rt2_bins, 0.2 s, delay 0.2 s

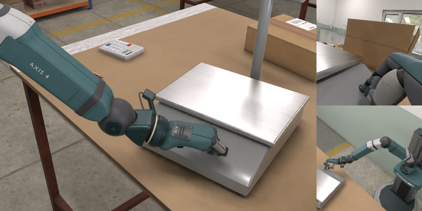R 633 -496 71, 63 -14 -77, 29 -87 39, 0, tips 21 44 80, 17 46 124, 6 44 75. Camera 137 -887 605, 54 63 -56, 76 -65 0

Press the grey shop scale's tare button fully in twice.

0 126 127 133 128 128 128 255 128 128 128 127 129 129 128 128 128
